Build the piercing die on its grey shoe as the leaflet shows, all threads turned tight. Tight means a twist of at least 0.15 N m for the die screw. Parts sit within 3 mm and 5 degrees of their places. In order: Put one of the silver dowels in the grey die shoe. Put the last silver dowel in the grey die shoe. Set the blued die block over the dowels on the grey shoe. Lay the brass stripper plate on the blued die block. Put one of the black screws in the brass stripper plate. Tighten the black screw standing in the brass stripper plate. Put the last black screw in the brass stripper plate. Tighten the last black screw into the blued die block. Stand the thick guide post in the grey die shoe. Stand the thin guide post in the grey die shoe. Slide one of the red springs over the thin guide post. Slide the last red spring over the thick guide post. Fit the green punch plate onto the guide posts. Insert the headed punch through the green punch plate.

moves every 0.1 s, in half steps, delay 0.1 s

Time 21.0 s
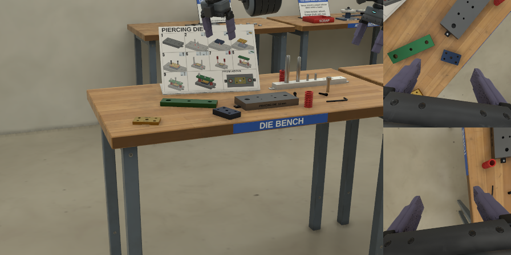C519 R646580677468595498464490593094e731477662 L526574701518597517573499432094e549532612

hold
B501501504
B505503514
B510506528
B514508542
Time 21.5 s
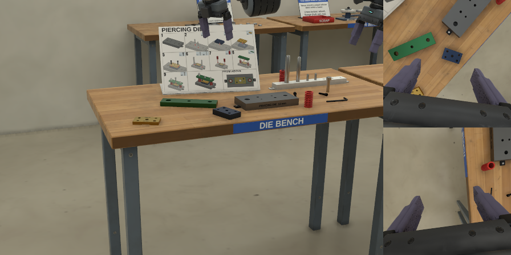C519 R642580679468595497462490592094e729477665 L522574700517597518575499434094e548532612

B517511553
B520513561
B522514568
B523515572
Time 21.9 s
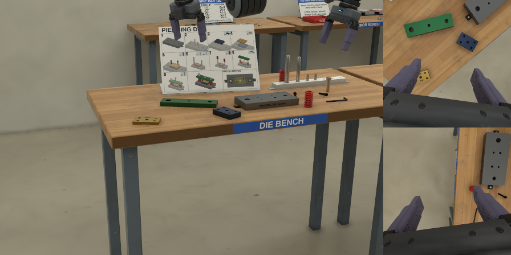C519 R617580689469595491447490584094e708477687 L495574689514597521585499448094e537532607

B523516573
B523515570
B521514565
B519512558
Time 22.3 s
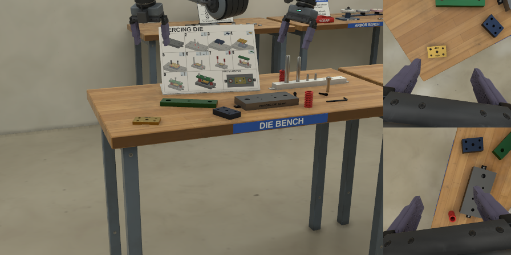C519 R584580695471595485430490570094e672477713 L465574668509597523595499468094e524532598

B515510548
B511507536
B507505522
B503502509
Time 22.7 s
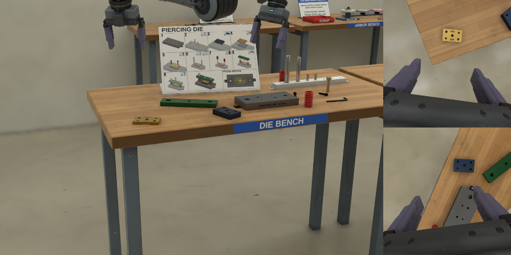C519 R563580694474595481421490560094e645477726 L448574652506597524598499481094e516532589

hold
hold
hold
hold
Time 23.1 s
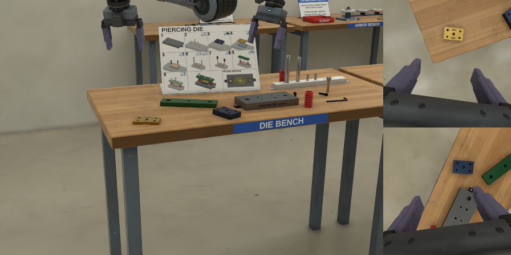C519 R562580694474595481420490560094e642477727 L448574651506597524598499481094e515532588

hold
R510500516500502500460
R522498533500508500460
R532496550498518501460
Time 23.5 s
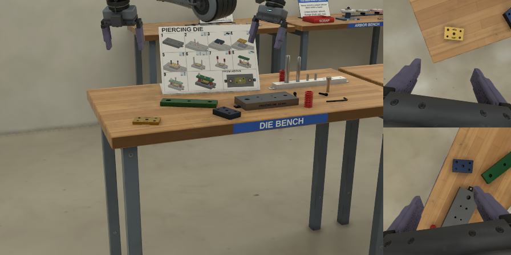C519 R563580697474595481421490561094e643477727 L448574651506597524598499481094e515532588

R538494563498526501500
R545494571497532499460
R549492574497536499460
R549490576498536501500
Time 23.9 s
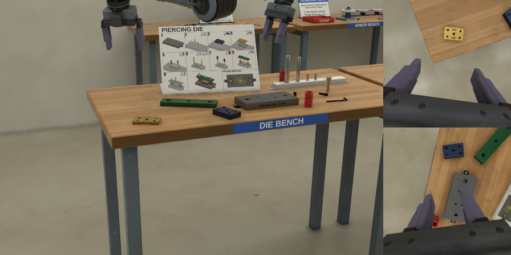C519 R572579711470594485436492576042e653471724 L448574651506597524598499481094e515532588

R549490576498536501500
R549492574498536501500
R547490575498536501500
R549490576498536501500
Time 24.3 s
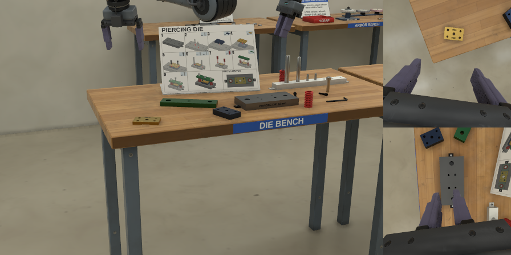C519 R583577728467594493459493591024e662464720 L448574651506597524598499481094e515532588

R549490576498536501500
R550492574498536501500
R549492574498536501500
R549490576498534501500
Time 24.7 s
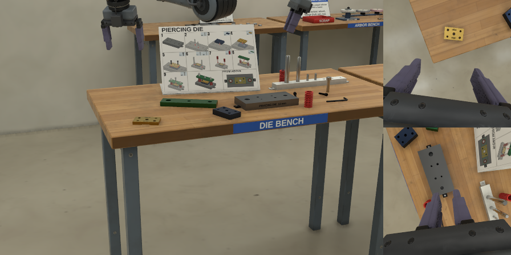C519 R594575744465594500486494599024e667460717 L448574651506597524598499481094e515532588

R549490576499534503500
R549492576499536503500
R549494576499536503500
R549494576498536501500
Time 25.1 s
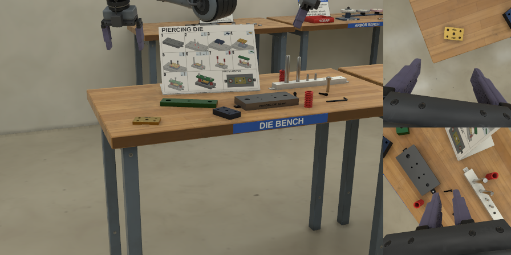C519 R605573762465593508513496599024e669458715 L448574651506597524598499481094e515532588

R549494576498536501500
R549496576499536503500
R550498578499536503500
R547502577499536503500
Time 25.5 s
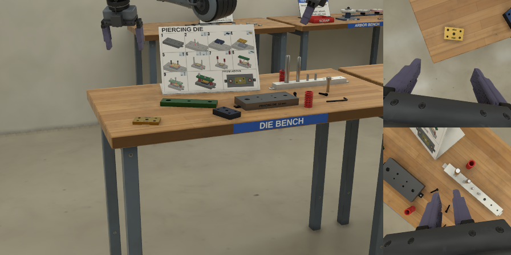C519 R616572779467593516540498592024e668458716 L448574651506597524598499481094e515532588

R547506577499534503500
R543512572500532500500
R535516564500528500500
R519524544501518502500
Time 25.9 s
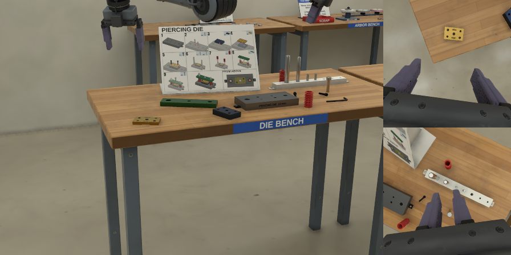C519 R625573795471593523562500579024e663463719 L448574651506597524598499481094e515532588

R509526527500510500500
R504518511
hold
R502500499502500499500
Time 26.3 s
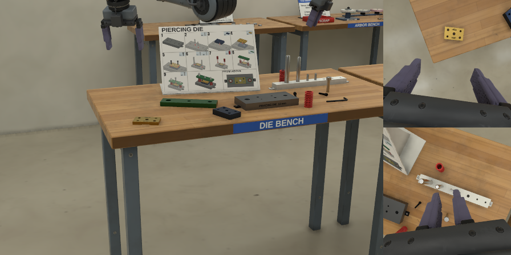C519 R627578801472593524567501574024e658469722 L448574651506597524598499481094e515532588

hold
hold
hold
R500506500e500506500 L500506500e500506500
R500516500e500518500 L500518500e500518500
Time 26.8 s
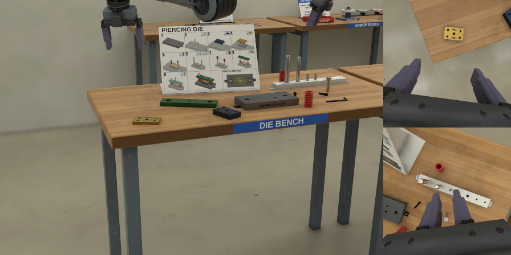C519 R627578800472593525567500574024e658468722 L448574651506597524598499481094e515532588

R500528500e500530500 L500528500e500530500
R500538500e498538501 L500538500e500538500
R500548500e496544501 L500548500e503540501
R500550500e496546501 L500550500e503540503
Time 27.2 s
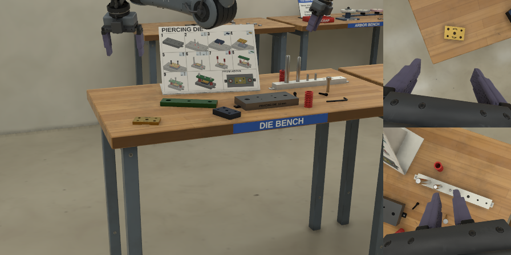C519 R627584800472593525567500574024e658474722 L448580651506597524598499481094e515538588

R500546500e496544501 L500546500e503540501
R498538501e500540500 L500538500e500540500
R498538501e500540500 L500538500e500540500
R502540499e500540500 L500540500e500540500
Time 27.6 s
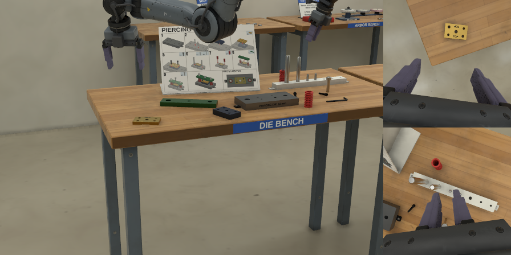C519 R627594800472593525567500574024e657484722 L448590651506597524598499481094e515547589

R502542499e500540500 L500542500e500540500
R500538500e502538499 L500538500e500540500
R498538501e500540500 L500538500e500540500
R500538500e500540500 L500538500e500540500
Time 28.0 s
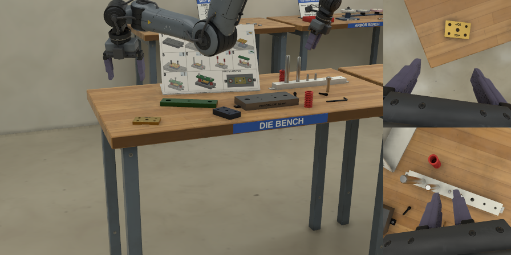C519 R627603800472593525567500574024e657493722 L448599651506597524598499481094e516555589

R502540499e500538500 L500538500e500540500
R502540499e500540500 L500540500e500540500
R498538501e500540500 L500540500e500540500
R500538500e500540500 L500538500e500540500
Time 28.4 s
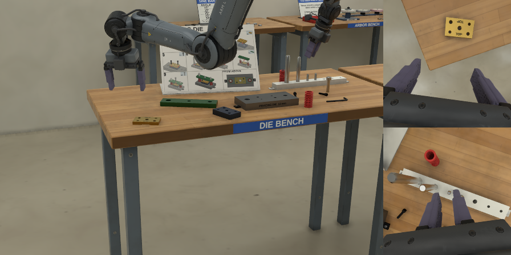C519 R627612800472593525567500574024e657502722 L448608651506597524598499481094e515564589

R500540500e500540500 L500538500e500540500
R500536500e502536499 L500534500e497540499
R500524500e506530498 L500526500e495538498
R500510500 L500512500e495522498
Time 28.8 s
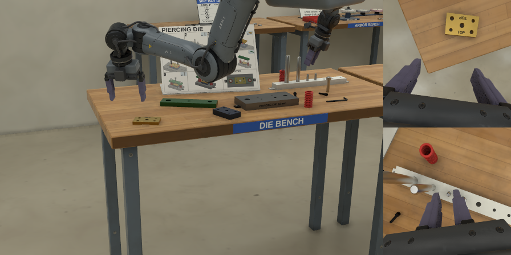C519 R627620800472593525567500574024e657510722 L448616651506597524598499481094e515573588

R500502500
hold
hold
hold
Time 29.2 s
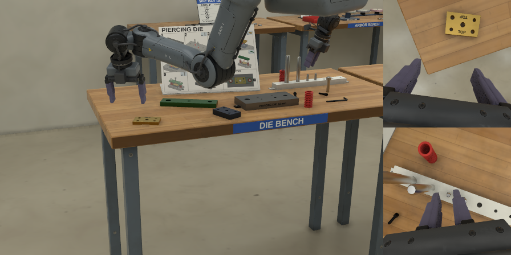C519 R627621800472593525567500574024e658512721 L448618651506597524598499481094e515576588

R500504500
R497522503
R494540506
R492552507
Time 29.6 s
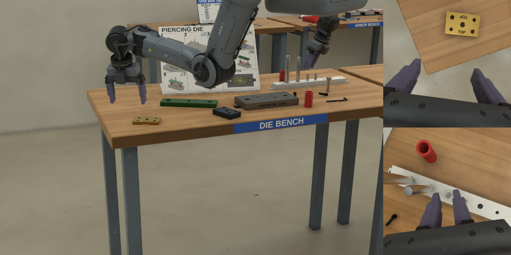C519 R627625801472593525567500574024e657514722 L448618651506597524598499481094e515576588

R492550509
R492542507
R494532506
R497516503
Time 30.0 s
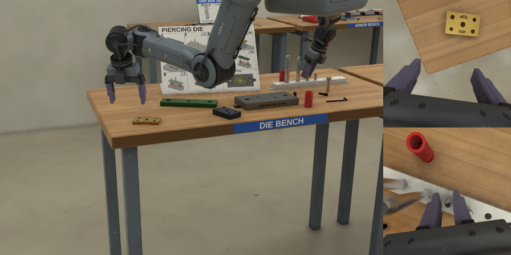C519 R625635802472593525567500574024e650522724 L448618651506597524598499481094e515576588

hold
hold
R500500500500500500476
R500502500
hold
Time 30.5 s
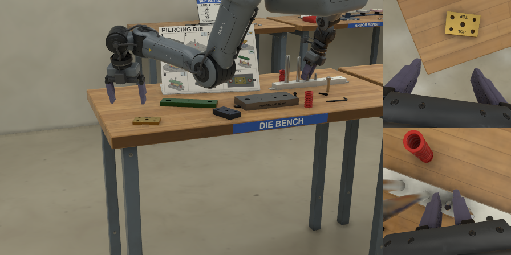C519 R625636803472593525567500574024e648524724 L448618651506597524598499481094e515576588

hold
hold
hold
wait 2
R500488500
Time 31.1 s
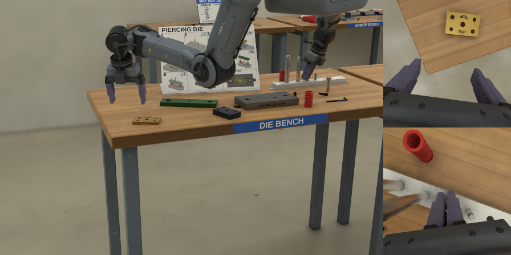C519 R625636803472593525567500574008e648524724 L448618651506597524598499481094e515576588

R500476500
R501472502
R500472500
R502466493
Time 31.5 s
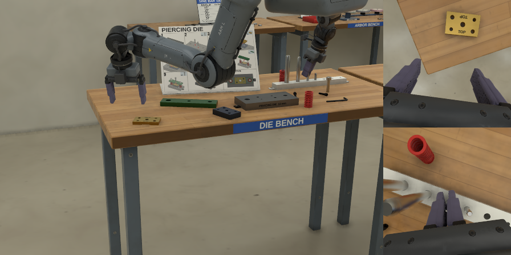C519 R625632803472593525567500574008e650521724 L448618651506597524598499481094e515576588

R506462481
R509462457500502500500
R508462432498506501500
R500466413498506501500
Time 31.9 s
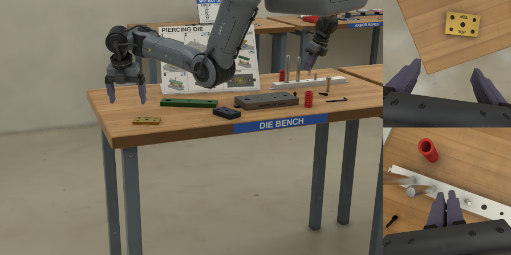C519 R626624798473593526567500574008e659512721 L448618651506597524598499481094e515576588

R489472405500506500500
R473480402500506500500
R465484402498506501500
R456486407498506501500
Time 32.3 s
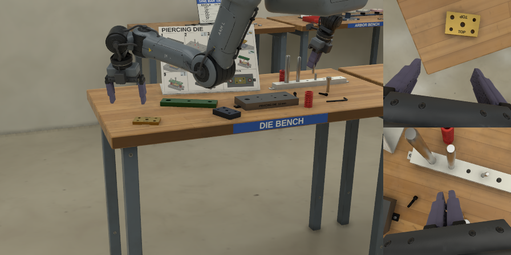C519 R624617778474593527571499570008e670499714 L448618651506597524598499481094e515576588

R449488412498508501500e516484484
R439492415498508501500e511500490
R434494419500506500500e500506500
R429496427500506500500
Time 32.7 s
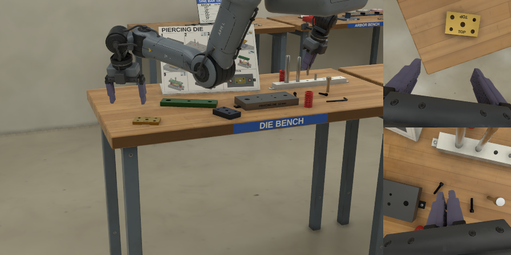C519 R613615758476593528575500566008e674495710 L448618651506597524598499481094e515576588

R426500430498506501500
R415500438498506501500
R414504445500508500500
R408506453500508500500
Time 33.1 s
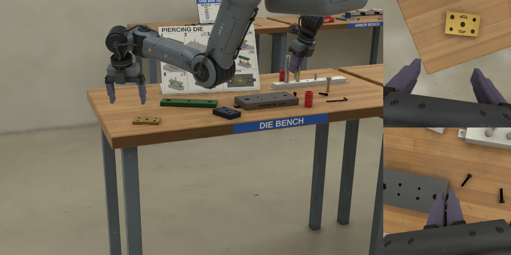C519 R597614742477593528578500562008e670500714 L448618651506597524598499481094e515576588

R406510460500506500500
R404516473499506498500
R404524486499508498500
R416534497500506500500
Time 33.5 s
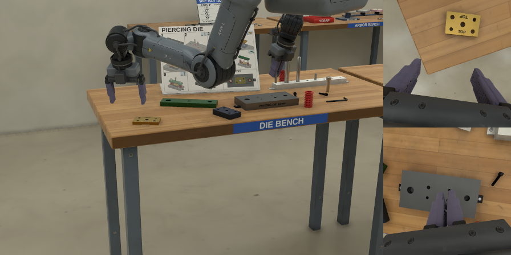C519 R576617733479593530581500558008e657513722 L448618651506597524598499481094e515576588

R436542505500504500500e434544518
R466544505
R489536504
R502522499
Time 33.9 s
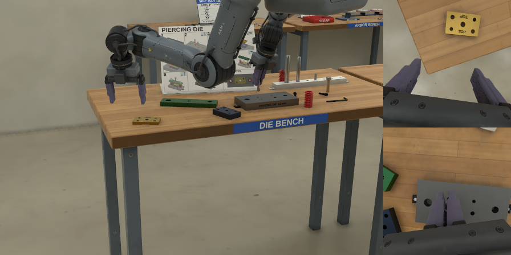C519 R562625734480593530584500555008e642524726 L448618651506597524598499481094e515576588

hold
hold
hold
R501506502503500503500
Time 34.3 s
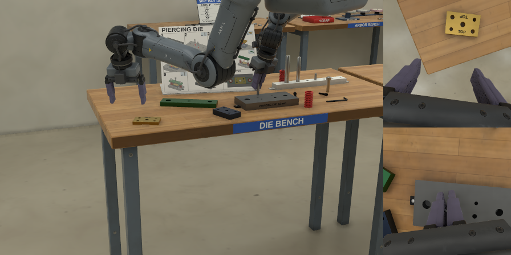C519 R562628734480593530583500555008e642525726 L448618651506597524598499481094e515576588

R503514501
R506520498
R503520497
R506524494
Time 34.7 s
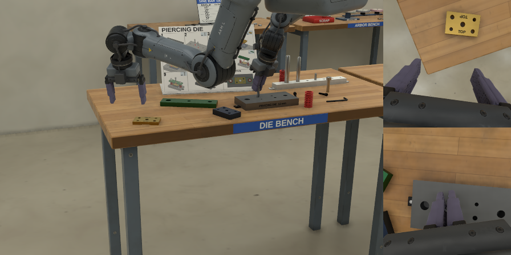C519 R562630734478592532583501555008e642526726 L448618651506597524598499481094e515576588

R509534490
R509540490
R509548490
R511552488496498495500
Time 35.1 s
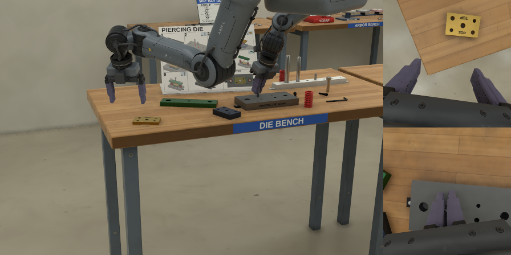C519 R562633734477592532584501555008e642527725 L448618652506597524598499481094e515576588

R513550487
R513542487
R513540487
R511530490499500496500
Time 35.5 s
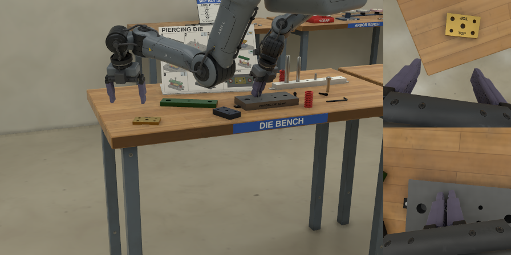C519 R562635734478592532583501555009e641528725 L448618652506597524598499481094e515576588

R506520494
R503510497499500498500
R502502499500500500500
R500500500
